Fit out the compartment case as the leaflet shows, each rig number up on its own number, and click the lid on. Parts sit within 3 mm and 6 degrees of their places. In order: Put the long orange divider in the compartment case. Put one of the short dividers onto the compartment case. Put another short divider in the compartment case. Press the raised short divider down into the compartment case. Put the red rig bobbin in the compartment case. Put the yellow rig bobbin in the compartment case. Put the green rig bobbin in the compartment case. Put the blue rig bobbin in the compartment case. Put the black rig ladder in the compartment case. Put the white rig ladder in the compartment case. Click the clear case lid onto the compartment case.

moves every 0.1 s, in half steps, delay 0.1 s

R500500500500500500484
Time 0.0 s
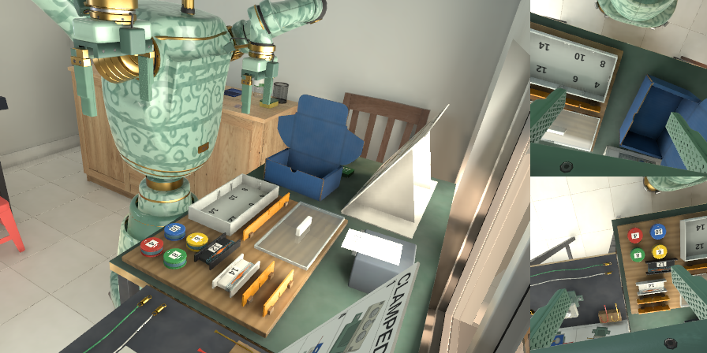C526 R445546398500600499544501590110e382487434 L502569493500600500544499590110e535504555

L503494512
R500498502500500500483 L510486530
L520474551
R500498502500500500484 L525464572
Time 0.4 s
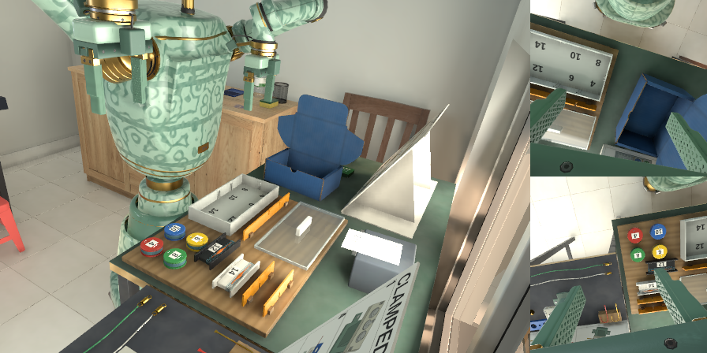C526 R445546398500600499544501590077e383487434 L504566499500600500544500590110e537503562

L530460584
R498500502500500500484 L531458589
L531458589
R500498500500500500483 L531458589
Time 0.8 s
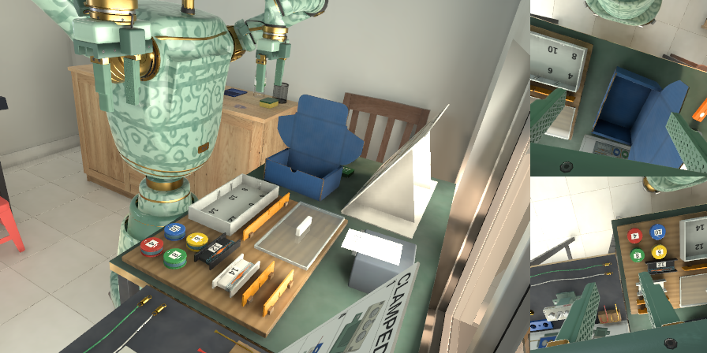C526 R445546398500600499544501590045e382487434 L511557518500600500544500590110e539500584

R500498500 L528460580
L524466569
L518474553
L512482536
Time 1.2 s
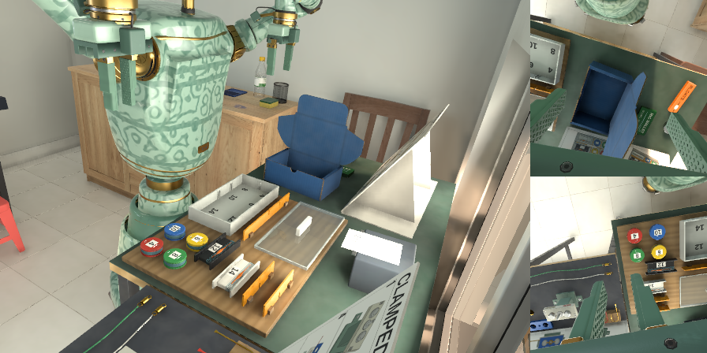C526 R445546398500600500544500590028e383487433 L516550533500600499544500590110e537500602

L506492519
L501496506
L500498502
hold
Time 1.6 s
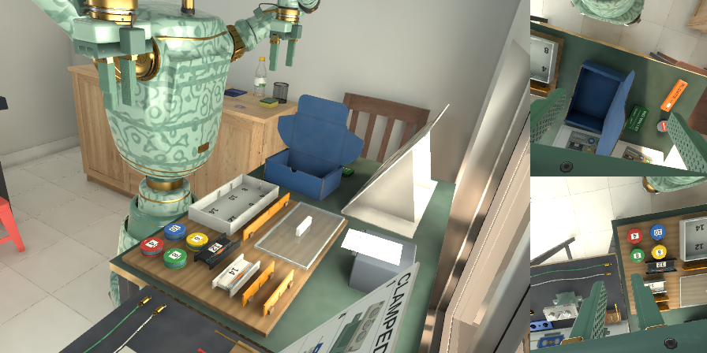C526 R445546398500600499544501590028e383487434 L517549535500600500544500590110e536499604

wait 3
R498502500
R498510500502496496500
R498520498507492495500
R499532496511490491500
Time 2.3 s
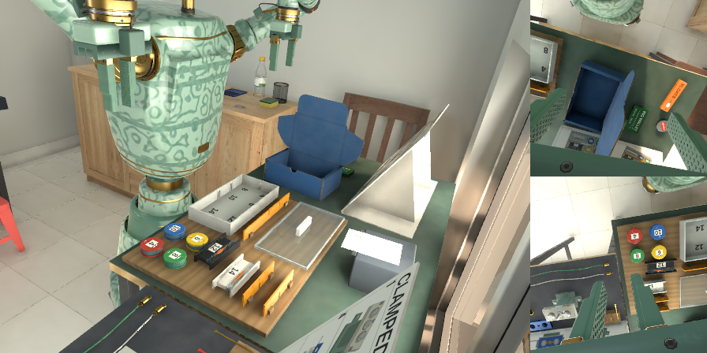C526 R445548398502600501542498591028e381489432 L517549535500600500544500590110e536499604

R500542498513486490500e478550465 L500500500
R504552500516482488500e479564459
R513562506518478486500e484574454
R525570513518472482500e490584450
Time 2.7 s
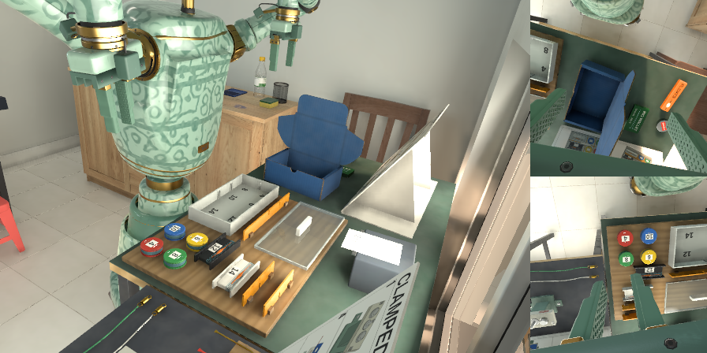C526 R446558397509599513530485594028e377503423 L517549535500600500544500590110e536500604

R537576525521464480500e501592446
R550578534521458480500e519600442
R558578539516458484500e535600444
R562580540511462491500e549600448
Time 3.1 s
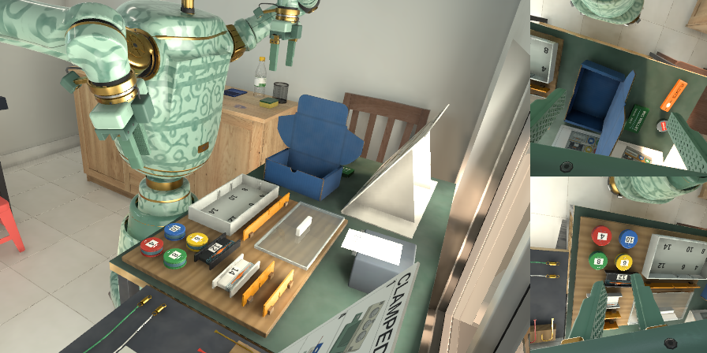C526 R455575403517593532499468595028e380525410 L517549535500600500544500590110e536500604

R565576542506464499500e567598450
R573572547502462500500e584596458
R580564554496460500500e595582465
R583556561492458497500e604570476
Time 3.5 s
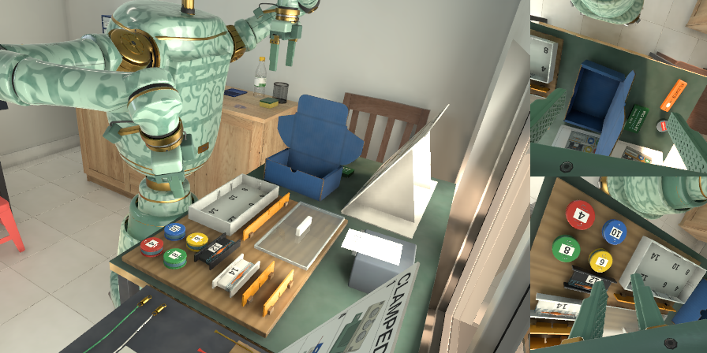C526 R471592413507592540471464589028e398545401 L517549535500600500544500590110e536500604

R587542565488456497500e611558485
R584536569486458496500e616546494
R582524569483458494500e614534504
R579514566479460491500e609524511
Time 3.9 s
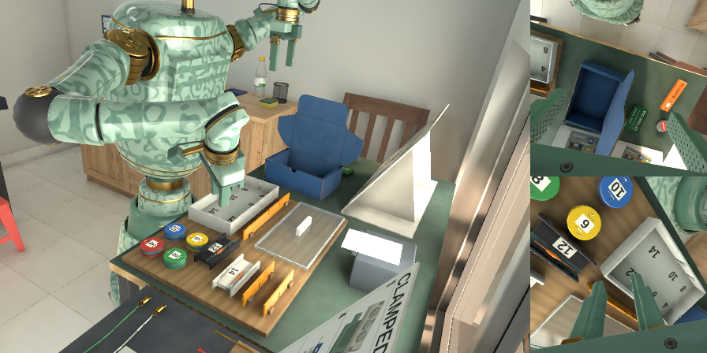C526 R490602427497595532442472577028e424556399 L517549535500600501544499590110e536499604

R573508565479462491500e603512517
R565502562479466491500
R558498555479470491500
R547496544481476492500
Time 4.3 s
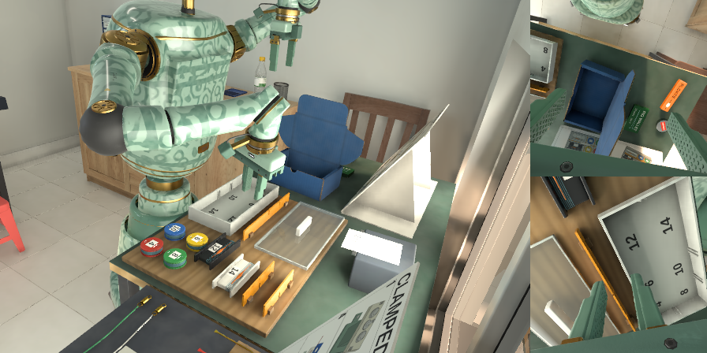C526 R506603441495599515421487561028e446558404 L517549535500600501544499590110e536499604

R538494533483482492500
R531494524485488494500
R522496517489494495500
R511498509494496497500
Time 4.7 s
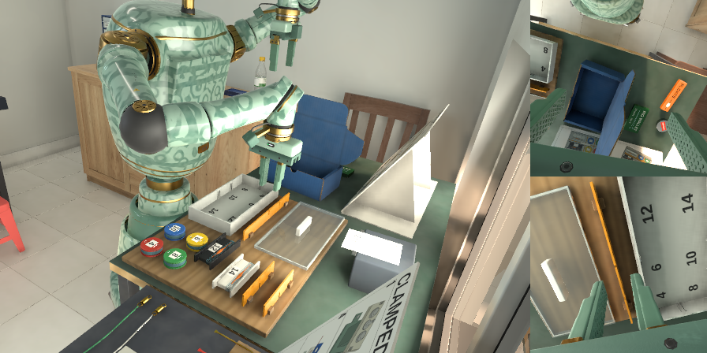C526 R515602448499600502414498551028e456557408 L517549535500600501544500590110e536499604

R503498504
hold
hold
hold
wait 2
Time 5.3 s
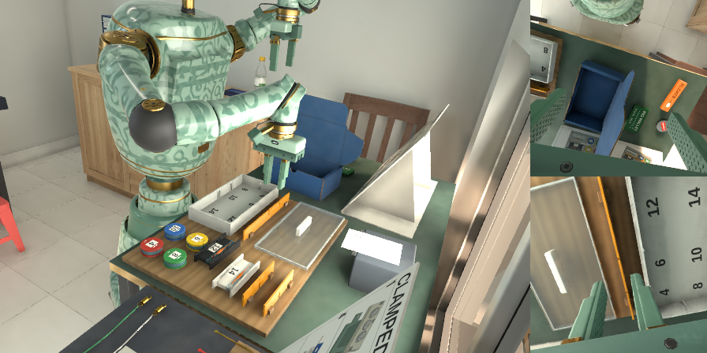C526 R516602448500600500413500550028e457557408 L517549535500600500544500590110e536500604

R496498500
hold
hold
hold
R498516500
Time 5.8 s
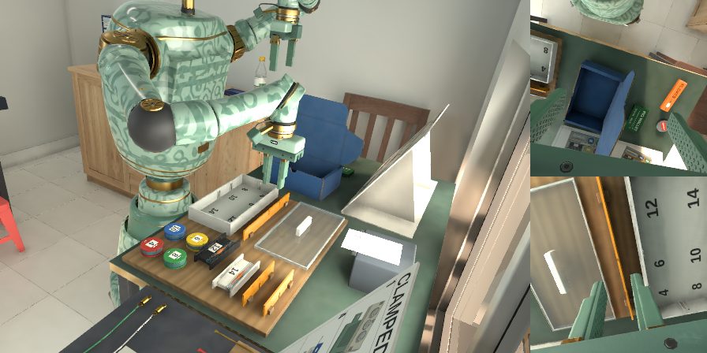C526 R515602448500600500413500550028e456557408 L517549535500600500544500590110e536500604

R496536500500500498497
R496552498
R496560498
R496560498
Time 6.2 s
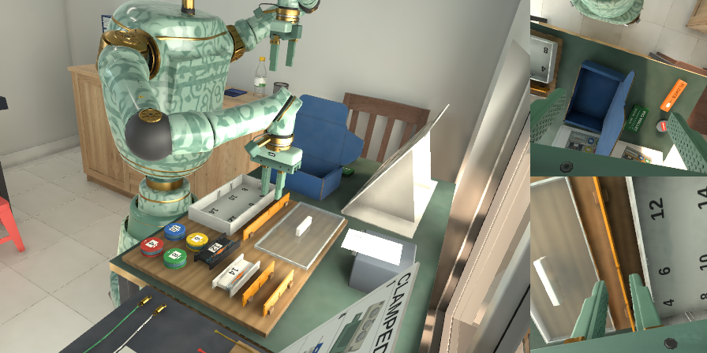C526 R515613448500600500413500550025e454564409 L517549535500600500544500590110e536500604

R496552500
R498538500
R498524500
R500512500
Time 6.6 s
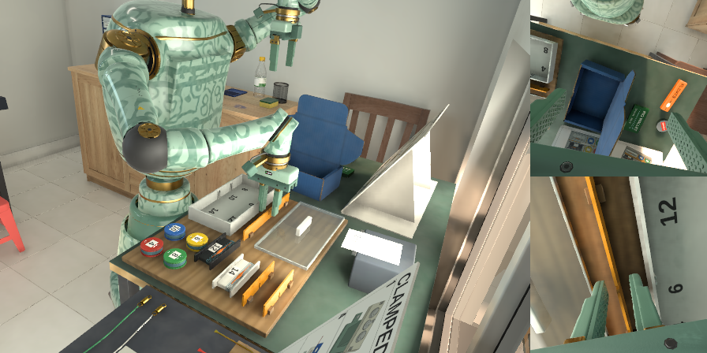C526 R514622447500600500413500550025e452569410 L517549535500600500544500590110e536500604

R500502500500500500475
R500498500
hold
hold
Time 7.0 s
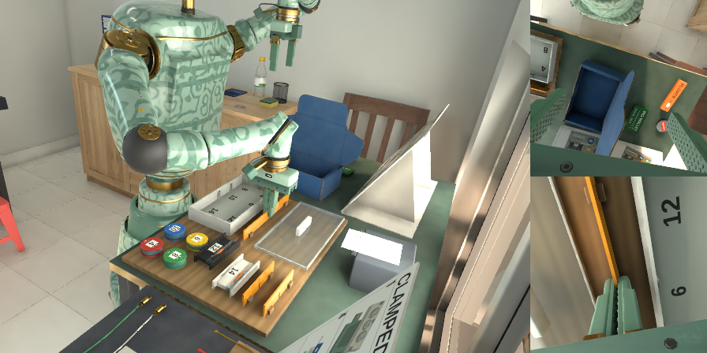C526 R514623447500600500413500550002e452570410 L517549535500600500544500590110e536500604

R500480500
R498458502
R485436508
R470428516
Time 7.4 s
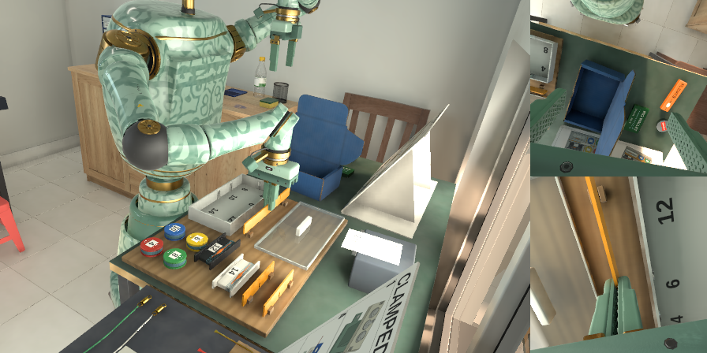C526 R513614448501600500413501550002e453564409 L517549535500600500544500590110e536500604

R448446528
R429470538e478482485
R429488540
R439496535
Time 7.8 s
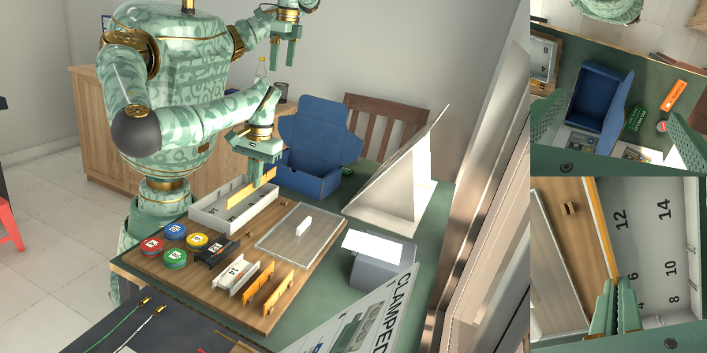C526 R500606456501600500413501550002e449559405 L517549535500600500544500590110e536499604

R455500525
R472500515
R485500508
hold
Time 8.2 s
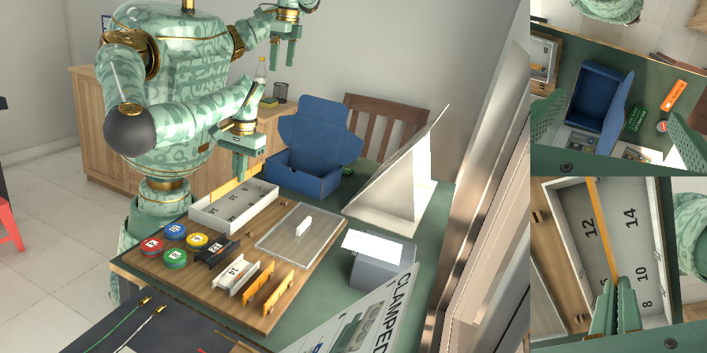C526 R493606459500600500413500550002e447558404 L517549535500600500544500590110e536500604

hold
hold
R500516498505500511500
R500530498509500523500
R502530498509500523500
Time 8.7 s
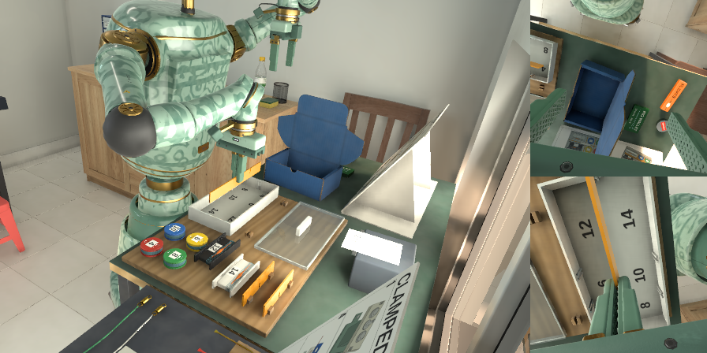C526 R493609459494600503414493550002e448560405 L517549535500600500544500590110e536499604

R502522498506500515500
R498516500503500508500
R498510502
R503506504498500500500
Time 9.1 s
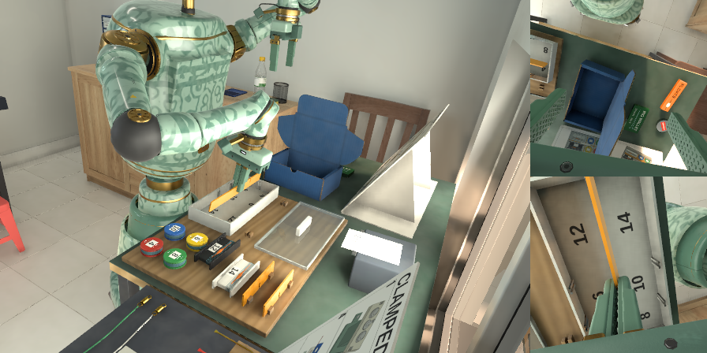C526 R494614459483598507415482550002e450562406 L517549535500600500544500590110e536499604

R505504509
R503504506
R500506502
R500504498
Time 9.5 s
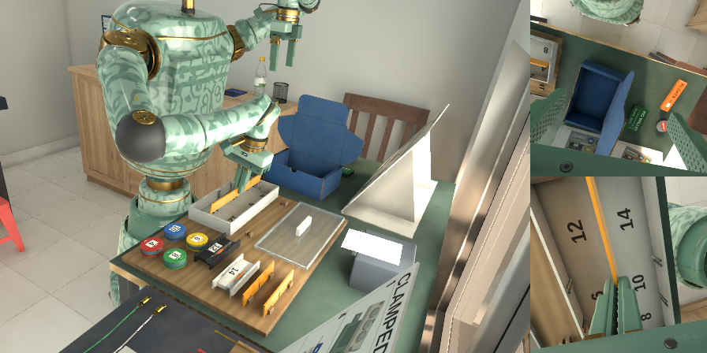C526 R494615460484598506415483550002e451563407 L517549535500600500544500590110e536499604

R502502498502502498500
R502502498
R500504498502502498500
R500504498
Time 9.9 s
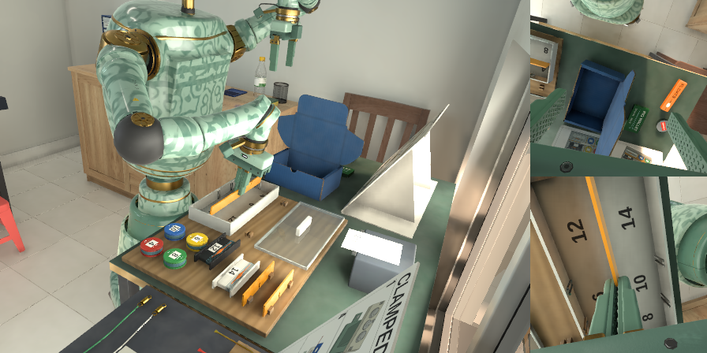C526 R495616459484598508415483550002e450564407 L517549535500600500544500590110e536499604

R500502500500500500500
R502502500500498500500
R502500500500496500500
R500500500
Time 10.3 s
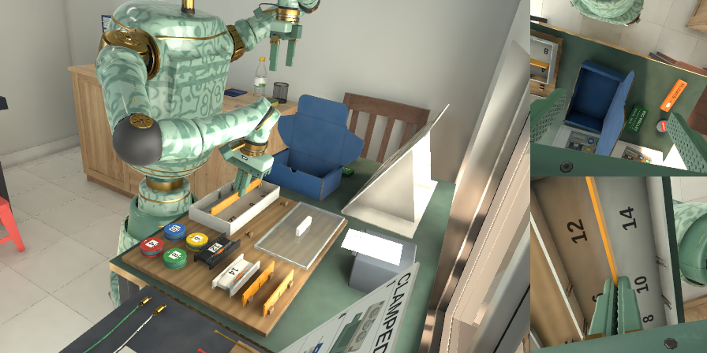C526 R495617459484598508415483550002e450564407 L517549535500600500544500590110e536499604

R500500500500496498500
R498500500496498487500
R496500501492500481500
R496500503496502487500
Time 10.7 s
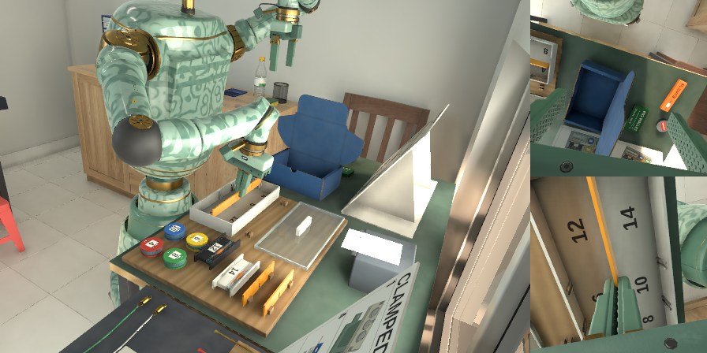C526 R495617459490599505413489549002e448565407 L517549535500600500544500590110e536500604

R498500502499502496500
hold
hold
R498510500497500496500
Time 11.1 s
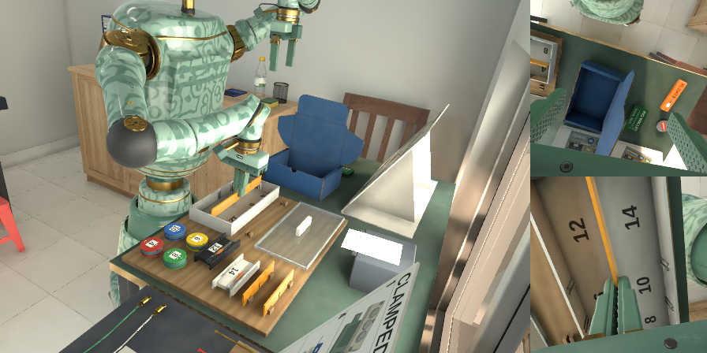C526 R495617459494600504413493550002e447565406 L517549535500600500544500590110e536499604

R498520500495500493500e491522505
R498522502495500491500
R498516502497500492514
R498508502499500496500
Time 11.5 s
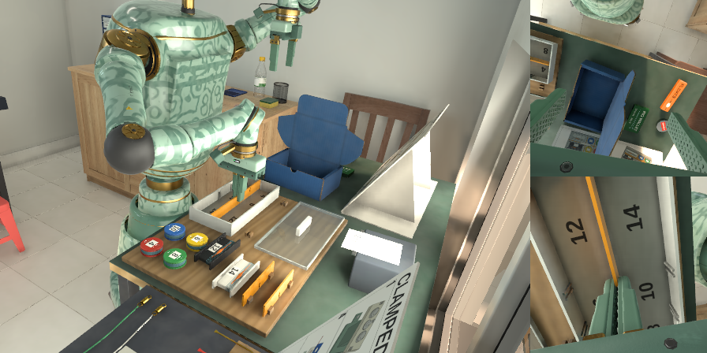C526 R495621459500600501413500550004e445569407 L517549535500600500544500590110e536499604

hold
hold
R500498500
hold
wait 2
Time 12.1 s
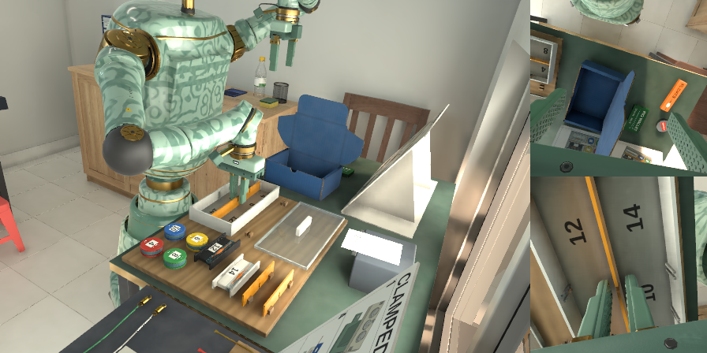C526 R495621460500600500413500550016e445569407 L517549535500600500544500590110e536499604

hold
R498478500
R499454492
R505448462
R510452433500500500503
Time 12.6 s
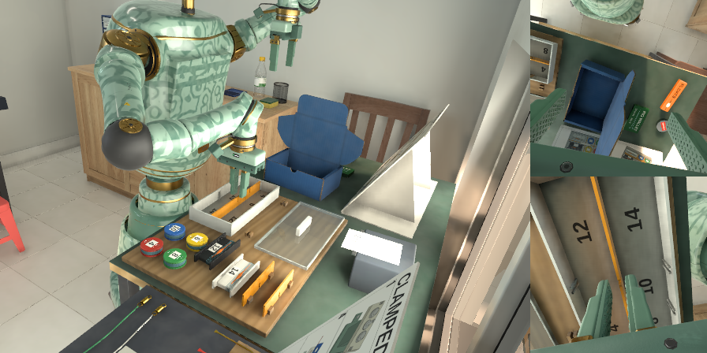C526 R495614456500600500413500550016e444564405 L517549535500600500544500590110e536499604

R513470409
R514490399
R515500395
R515500395498500500503
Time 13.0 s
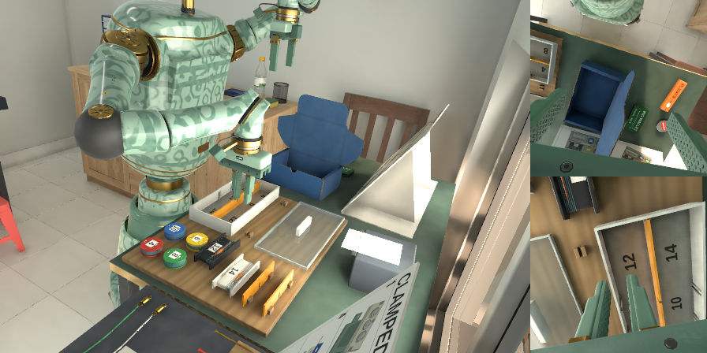C526 R498610434500600501413500550019e434559401 L517549535500600500544500590110e536500604

R515500395
R515500393
R513500393
R515500395498502500504
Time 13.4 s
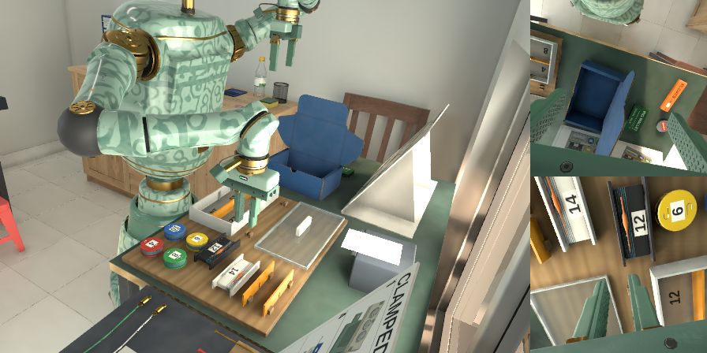C526 R501610411500600501413500550022e430558400 L517549535500600500544500590110e536499604

R515500395
R515500397
R513500407
R512500421
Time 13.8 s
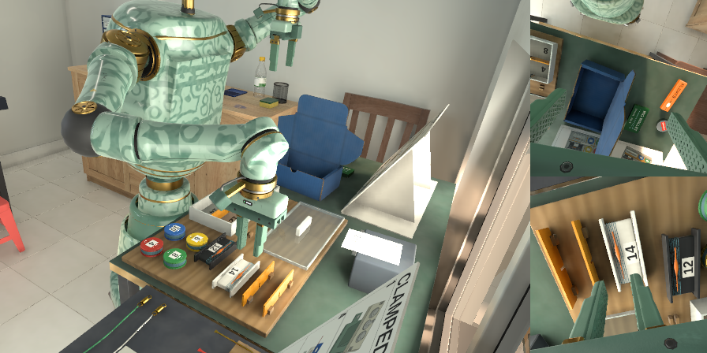C526 R504610388500600501414499550026e433558401 L517549535500600500544500590110e536499604

R511498445
R506498465
R504500484
R500500496
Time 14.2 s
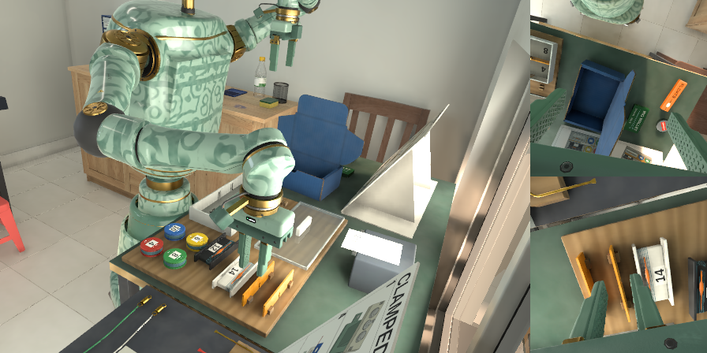C526 R505610379500600500414500550026e436559401 L517549535500600500544500590110e536499604

hold
hold
R503514506
R507532511500500500497
R506544513
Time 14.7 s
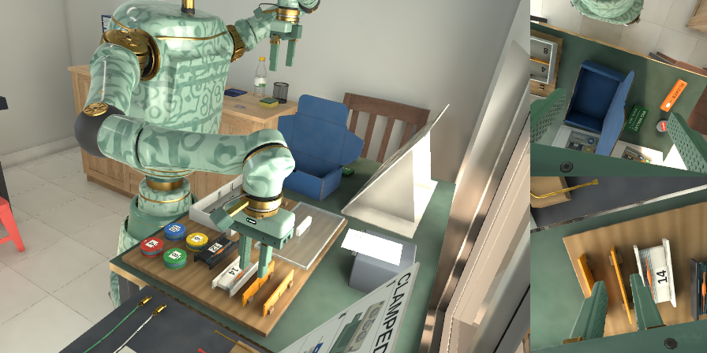C526 R506612380500600500414500550025e437560402 L517549535500600500544500590110e536499604

R505546511
R503536506
R500526502
R500512500
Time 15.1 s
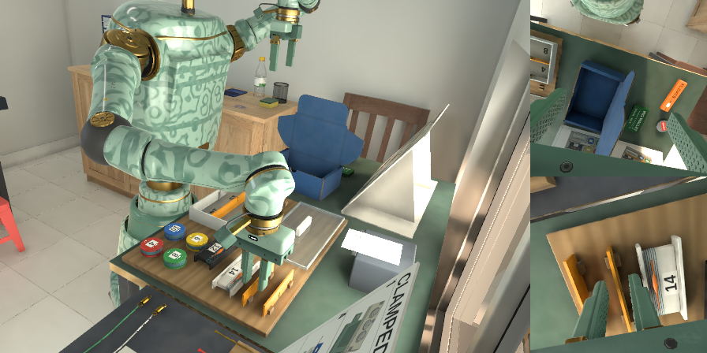C526 R507621382500600500414500550023e438564403 L517549535500600500544500590110e536499604

R500502500500500500477
hold
hold
R500500500
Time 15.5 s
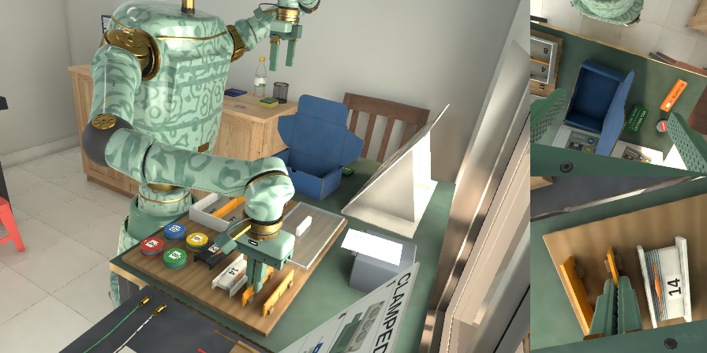C526 R507622382500600500414500550002e438564403 L517549535500600500544500590110e536499604

hold
hold
R500480500
R500458504
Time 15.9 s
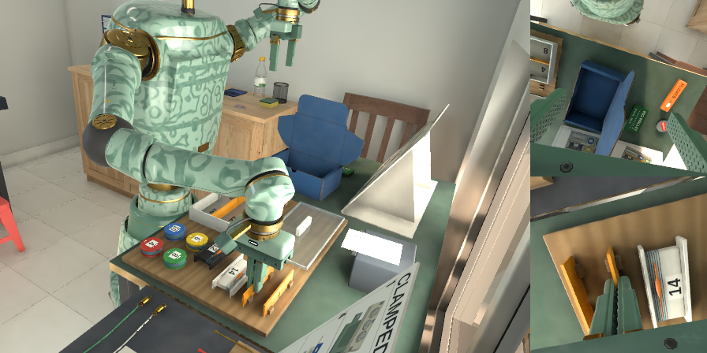C526 R507621382500600500414500550002e438564403 L517549535500600500544500590110e536500604

R497444526500512500500
R494444552500524500500
R491462575500536500500
R489484591502544500500
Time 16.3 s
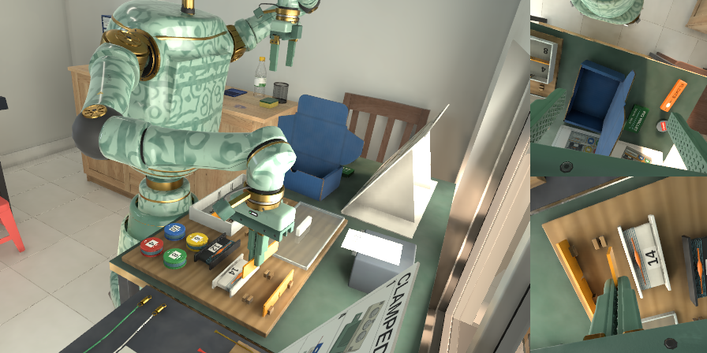C526 R506610392501600499423501564002e434559401 L517549535500600500544500590110e536499604

R488496597502548502500
R488498599502548502500
R490500601502548500500
R488500601502548500500
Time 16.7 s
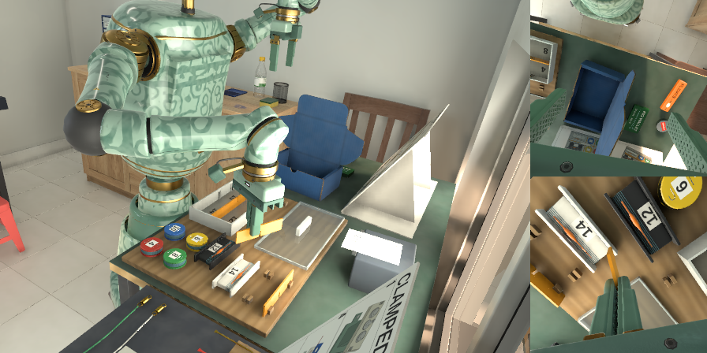C526 R504610413501600499451501587002e433557400 L517549535500600501544500590110e536499604

R488500601502548500500
R490500599502548502500
R490500599502548502500
R490500601502548500500
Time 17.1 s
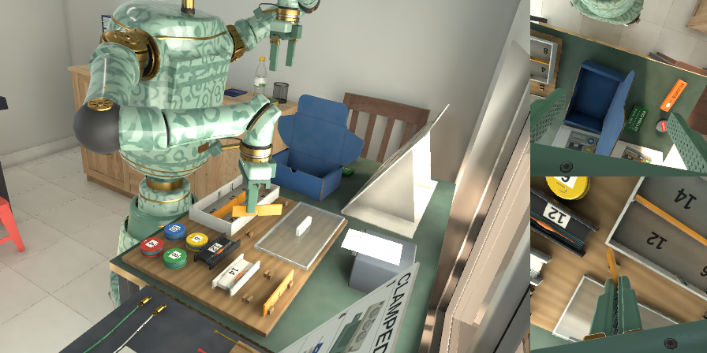C526 R502610435500600499486501599002e439557401 L517549535500600501544500590110e536499604

R490498599502548500500
R488498597502548500500
R488500599502548500500e558502523
R490500596500546500500e563502528
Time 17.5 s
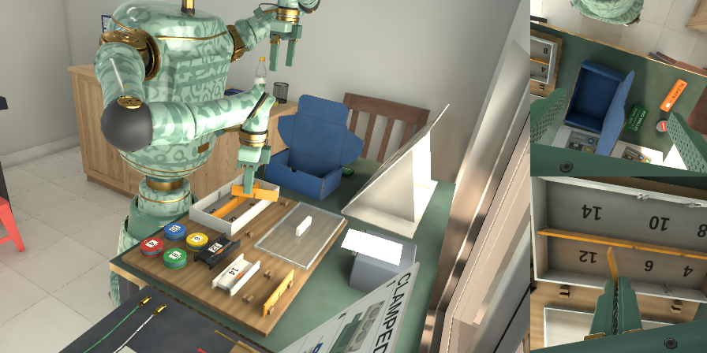C526 R500610457500600500523500597002e450556405 L517549535500600501544499590110e536499604

R492498584500540500500
R491498569502534500500
R492500549502524500500
R496500530500514500500
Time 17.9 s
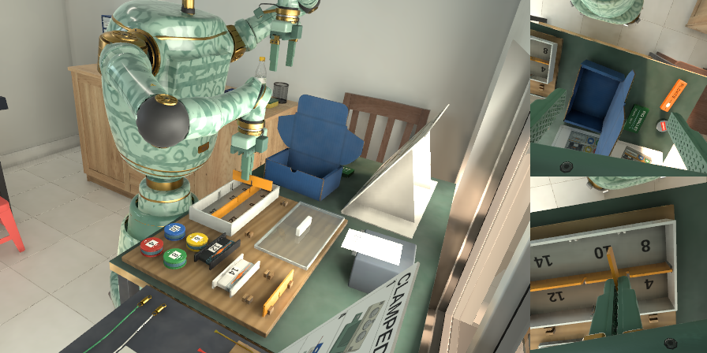C526 R498610472500600500547500588002e461555411 L517549535500600500544500590110e536499604

R498498516500508500500
hold
hold
hold
R498506500514500498500
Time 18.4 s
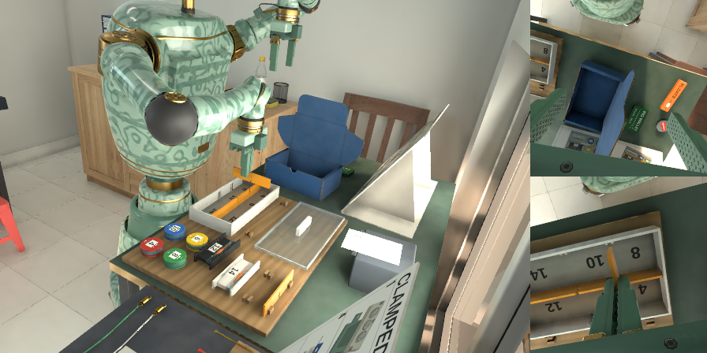C526 R498610474500600500550500587002e463554412 L517549535500600500544500590110e536499604

R496512500525500493500
R494512497523500493500
R496508500519500494500
R500508502510500499500
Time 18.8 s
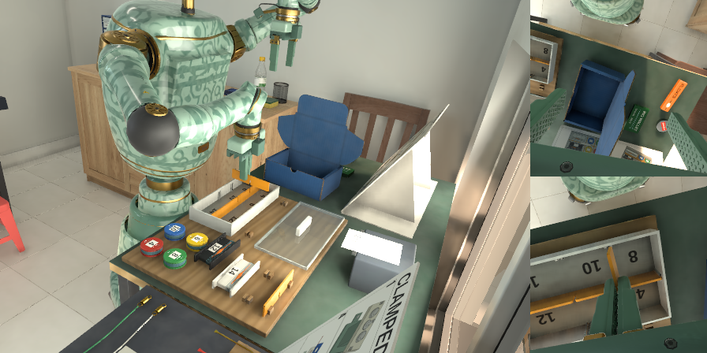C526 R498612474504599515549485586002e452561407 L517549535500600500544500590110e536500604

R500508500504500502500
R504506497502500502500
R507504495
R504504499
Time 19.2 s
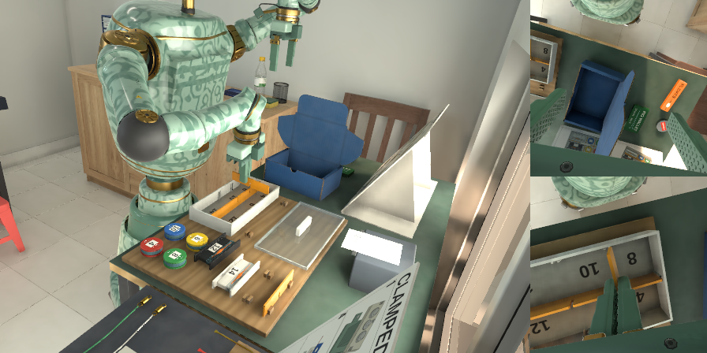C526 R498614474503598518550483585002e451562407 L517549535500600500544500590110e536499604

R502506500
R498506500498502498500
R496506498498504498500
R496506498498506498500
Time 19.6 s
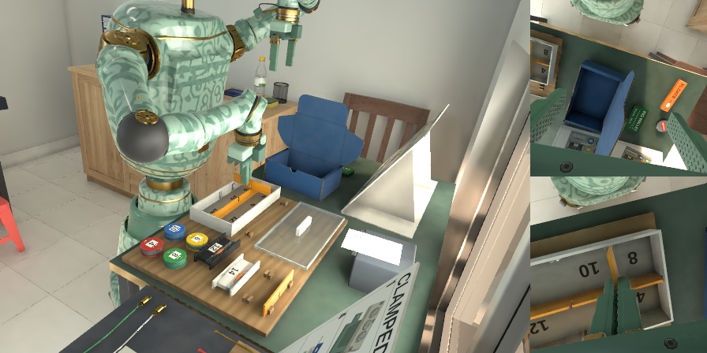C526 R499615473505598517550482585002e451563407 L517549535500600500544500590110e536499604

R496508498
R496508498498502500500
R496508498500498500500
R496506498500494502500
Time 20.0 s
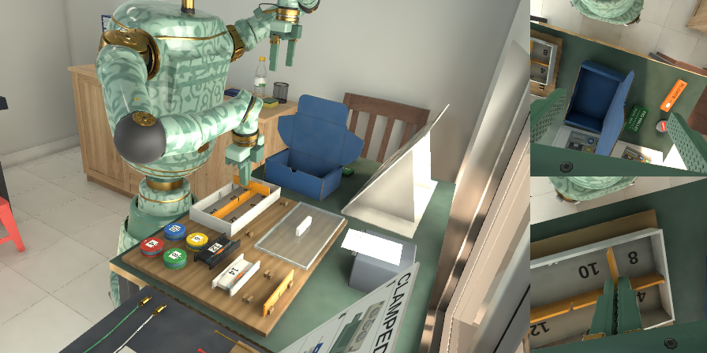C526 R499616473508598516551482584002e450563407 L517549535500600500544500590110e536499604

R496506498500494502500
R496506498500494502500
R496506500
R498506502491498509500
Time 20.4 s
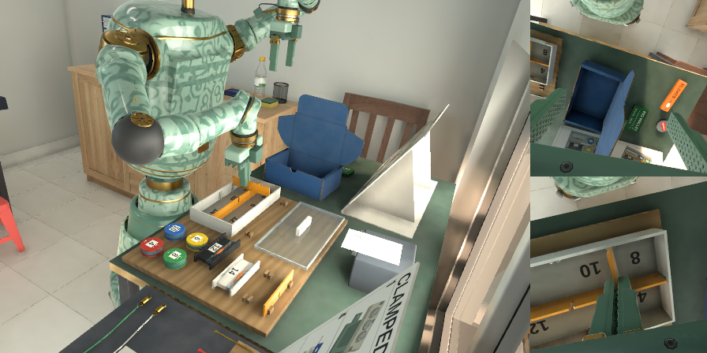C526 R498616472509598516547482586002e449563407 L517549535500600500544500590110e536499604

R498508504480502512500
R500506504487502508500
hold
hold
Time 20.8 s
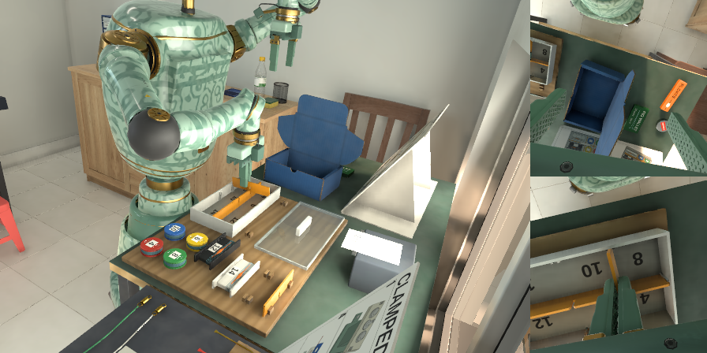C526 R498616473505600506549492587002e456561409 L517549535500600500544500590110e536499604

R498502502500500502500
hold
hold
R498512502497500506500
